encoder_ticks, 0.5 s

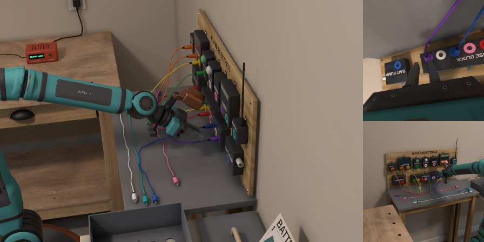R joints -17 -12 123 -37 16 43, 680 145 91, 83 7 -55, -8 100 0, 22. Camera 698 -1391 1088, -4 85 -52, 100 3 -3
1859,1914,3445,1624,2234,2536,22

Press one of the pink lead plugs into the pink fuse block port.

1767,1926,3434,1336,2657,3099,22
